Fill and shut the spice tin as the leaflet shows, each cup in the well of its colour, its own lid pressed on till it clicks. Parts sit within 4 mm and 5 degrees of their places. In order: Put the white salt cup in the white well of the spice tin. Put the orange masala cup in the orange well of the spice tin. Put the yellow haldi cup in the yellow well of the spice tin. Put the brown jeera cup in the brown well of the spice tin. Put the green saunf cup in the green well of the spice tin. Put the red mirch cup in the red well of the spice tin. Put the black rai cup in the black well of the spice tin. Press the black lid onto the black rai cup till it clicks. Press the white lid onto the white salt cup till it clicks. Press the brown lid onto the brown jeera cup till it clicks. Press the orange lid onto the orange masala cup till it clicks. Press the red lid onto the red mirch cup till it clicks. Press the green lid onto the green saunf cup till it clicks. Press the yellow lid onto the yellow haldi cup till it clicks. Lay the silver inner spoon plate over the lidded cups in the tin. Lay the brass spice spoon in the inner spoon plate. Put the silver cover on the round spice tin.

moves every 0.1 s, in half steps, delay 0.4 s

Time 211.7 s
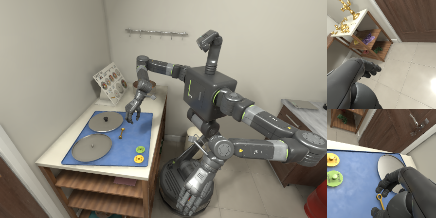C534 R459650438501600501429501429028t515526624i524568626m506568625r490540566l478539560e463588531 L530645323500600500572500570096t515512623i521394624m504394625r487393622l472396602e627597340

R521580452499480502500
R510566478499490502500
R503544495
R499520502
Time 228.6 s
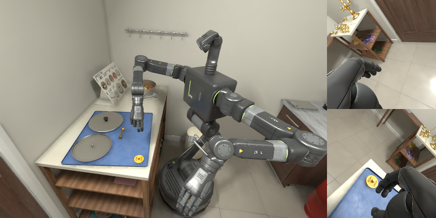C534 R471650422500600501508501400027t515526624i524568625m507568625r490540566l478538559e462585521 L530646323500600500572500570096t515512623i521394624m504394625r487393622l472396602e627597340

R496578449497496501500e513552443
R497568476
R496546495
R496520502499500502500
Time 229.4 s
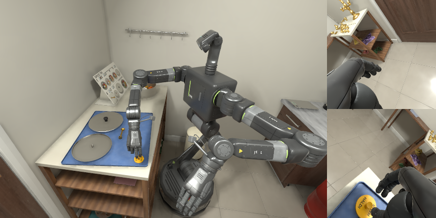C534 R471670392500600500515500401027t515526624i524568625m507568625r490540566l478538559e464601491 L530645323500600500572500570096t515512623i521394624m504394625r487393622l472396602e627597340

R501498503
R501498506
hold
R501496506
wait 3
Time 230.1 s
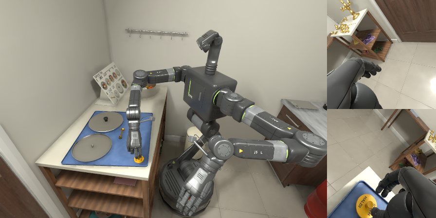C534 R471671392500600500515500401027t515526624i524568625m507568625r490540566l478538559e464602491 L530646323500600500572500570096t515512623i521394624m504394625r487393622l472396602e627597340

R501508503
R501518506
R501534506
R499544504
R501542503
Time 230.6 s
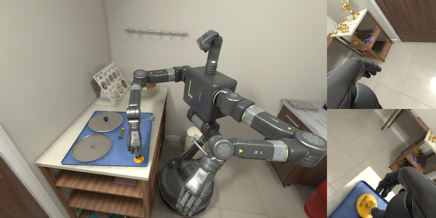C534 R471671392500600500515500401027t515526624i524568625m507568625r490540566l478538559e464601491 L530646323500600500572500570096t515512623i521394624m504394625r487393622l472396602e627597340

R501528503
R501512503
hold
hold
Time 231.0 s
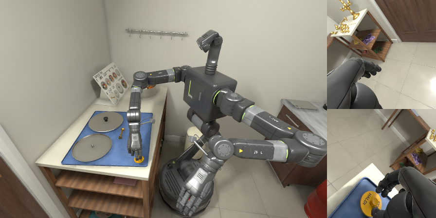C534 R471675393500600500515500401027t515526624i524568625m507568625r490540566l478538559e464605491 L530645323500600500572500570096t515512623i521394624m504394625r487393622l472396602e627597340

R502500501t500505500i500496500m500495500
hold
Ri500496500m500495500
Rt500505500i500496500m500495500
Rt500504500i500496500m500495500
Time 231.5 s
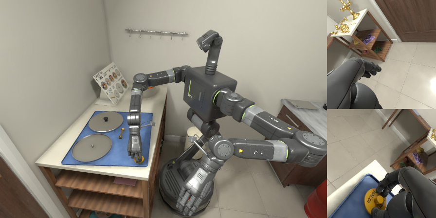C534 R471681393500600500515500401027t515526624i524568625m507568625r490540566l478538559e464608490 L530645323500600500572500570096t515512623i521394624m504394625r487393622l472396602e627597340

Rt500505500i500496500m500494500
Rt500506500i500496501m500499500
Ri500496500
Rt500506500i500494500
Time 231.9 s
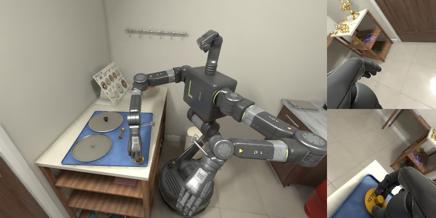C534 R471680393500600500515500401018t515530625i524563625m507562625r490540566l478538559e465608490 L530645323500600500572500570096t515512623i521394624m504394625r487393622l472396602e627597340

Rt500507499i500498499
Rt500508499
Rt500506498i499495499m499497499
Rt501510496i498491497m499493497r500500498l501501499
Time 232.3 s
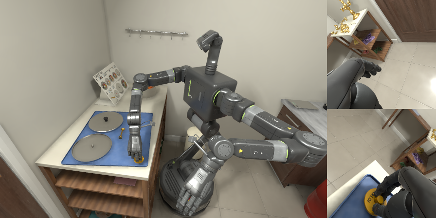C534 R471680393500600500515500401010t515534625i524559626m507559626r490540566l478538559e465608490 L530645323500600500572500570096t515512623i521394624m504394625r487393622l472396602e627597340

Rt502516494i497488496m499490496r500500497l501501497
Rt502518493i497489496r500500497
Rr500500497l501500497
Rr500500497
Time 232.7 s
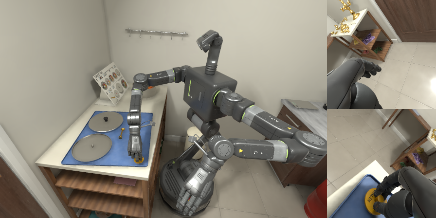C534 R471680393500600500515500401006t515538625i525559626m507560626r490540566l478538559e465608490 L530645323500600500572500570096t515512623i521394624m504394625r487393622l472396602e627597340

Rr500500497l500500498
hold
R501498503r500500497l500501498
R501486503
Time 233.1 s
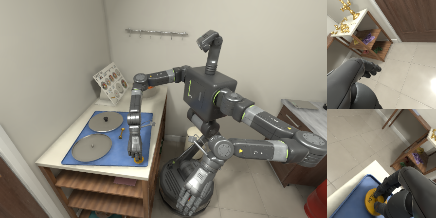C534 R471680393500600500515500401004t514538624i524556626m506557625r490540563l479539556e465608490 L530645323500600500572500570096t515512623i521394624m504394625r487393622l472396602e627597340

R501470503e497476501
R498438503t502512496i499492497m500495497r500501498l500501498e495458504
R499410509e493444514
R498392520500502500500e491434530
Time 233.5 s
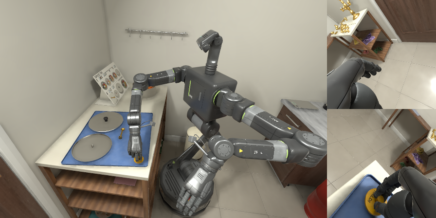C534 R471680393500600500515500401004t514538624i524556626m506557625r490540559l479540553e465608490 L530645323500600500572500570096t515512623i521394624m504394625r487393622l472396602e627597340

R498388538500506500500m500495498r499501499l500501500e490430542
R498398562500510500500t502513496r499502499l500501500e491428566
R498416584500514500500t502515495i497491497m500494498
R496442604501516498500t502517494m500493497
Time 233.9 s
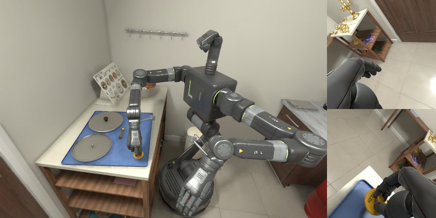C534 R471668394500600500515500401004t514538624i525556626m506558625r490541557l478541551e463601492 L530645322500600500572500570096t515512623i521394624m504394625r487393622l472396602e627597340

R494464618501518498500i497490496m500492496
R493484622501520498500e508476618
R494494625500520500500e517482619
R494500625501520498500
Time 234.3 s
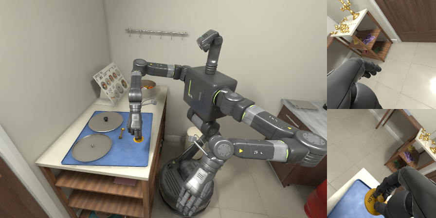C534 R470649406499600500508500400004t514538624i524556626m506558625r490543556l478542551e462587504 L530645323500600500572500570096t515512623i521394624m504394625r487393622l472396602e627596340

R495500623501518498500
R493502622503518499500
R492500624502520501500e553510620
R492500624500520500500
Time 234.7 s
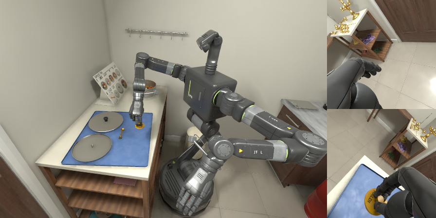C534 R469646427500600500496500400004t514538624i524556626m506558625r490543556l478542551e463582528 L530646323500600501572500570096t515512623i521394624m504394625r487393622l472396602e627597340

R494500625501520498500
R494500625501520498500
R492500624503520499500
R491500625503518499500
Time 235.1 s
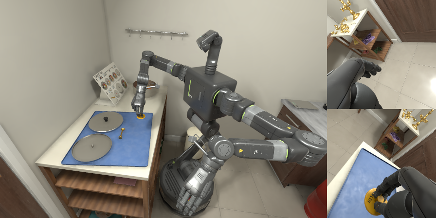C534 R468646454499600500481500402004t514538624i524556626m506557625r490543556l478542551e471584552 L530646323500600500572500570096t515512623i521394624m504394625r487393622l472396602e627597340

R492500624503518499500
R491500625501520498500
R491500622501520498500
R490502624501520498500e620556541
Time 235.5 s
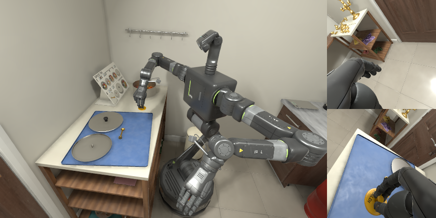C534 R467646475500600499469499405004t514538624i524556626m506557625r490543556l478542551e488591575 L530645323500600500572500570096t515512623i521394624m504394625r487393622l472396602e627597340

R491502622503520499500e615556531
R491500622502520501500e607550518 Le499494497
R491500622503520499500e600542511
R490498620501518498500e585534503
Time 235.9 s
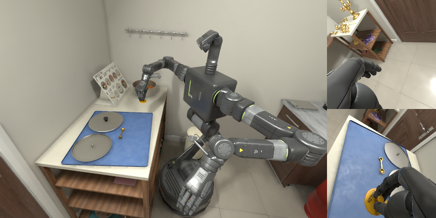C534 R466646503500600500455500411004t514538624i524556626m506558625r490543556l478542551e512601590 L530645323500600500572500570096t515512623i521394624m504394625r487393622l472396602e627597340

R490500620501518498500e572526498
R491500622501520498500t502515495i498491497m499494497e564522496
R492500621501520498500t503517494i498490496m499493497e552518495
R492500621503520499500e541512494
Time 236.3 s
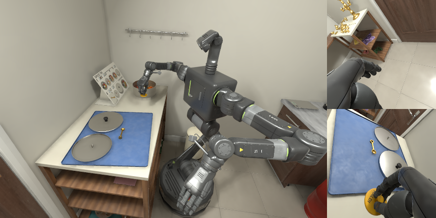C534 R465646527499600500443499418004t514538624i524556626m506558625r490543556l478542551e534611594 L530645323500600500572500570096t515512623i521394624m504394625r487393622l472396602e627596340

R492500621503520499500i497489496e535510495
R492498621502520501500e525506495
R491498622500520500500e514504497
R492498621501518498500e506502499
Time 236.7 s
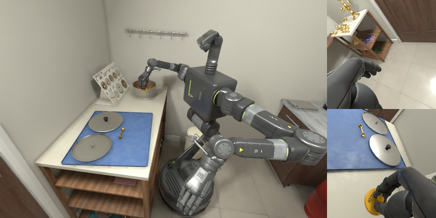C534 R464646548500600499434500425003t514538624i524556626m506557625r490543556l478542551e547616594 L530645323500600500572500570096t515512623i521394624m504394625r487393622l472396602e627596340

R490498620501518498500
R492500621503520499500
R492500621502520501500
R493500619502520501500
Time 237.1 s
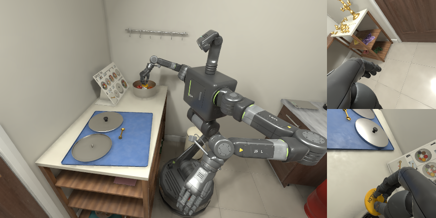C534 R463646575500600499423499436003t514538624i524556626m505557625r490543556l478542551e553618593 L530645323500600500572500570096t515512623i521394624m504394625r487393622l472396602e627596340

R491502618503520499500e472488505
R493514609503518499500e468492504
R492524592503516499500e467500502
R495530560e478502500
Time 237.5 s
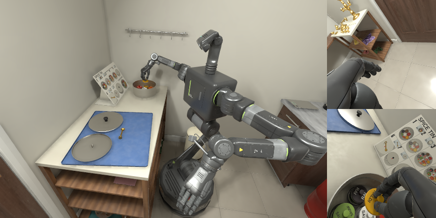C534 R462646597500600499416500445003t514538624i524556626m505557625r490543556l478542551e551616593 L530645323500600500572500570096t515512623i521394624m504394625r487393622l472396602e627596340

R495528528503506499500
R497518508
hold
hold
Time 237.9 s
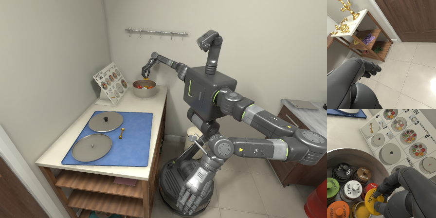C534 R461649619500600499410500456003t514538624i524556626m505557625r490543556l478542551e545615594 L530645323500600500572500570096t515512623i521394624m504394625r487393622l472396602e627596340

hold
R498498496500500500500
hold
R497498493
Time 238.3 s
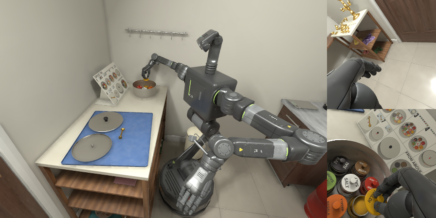C534 R460653623500600500409500458003t514538624i524556626m505557625r490543556l478542551e544615594 L530645323500600500572500570096t515512623i521394624m504394625r487393622l472396602e627596340

R496498492
R497498493
hold
hold
R498508499t502517494
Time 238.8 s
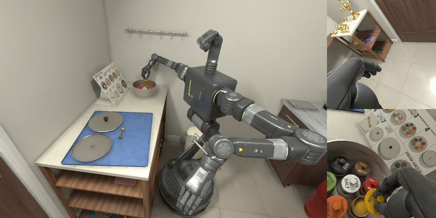C534 R460653622500600500409500458003t514538624i524556626m505557625r490543556l478542551e544615594 L530645323500600500572500570096t515512623i521394624m504394625r487393622l472396602e627596340

R497520501
R497542501
R498560499
R498570499t501511496i498491497m501495498
R498570499
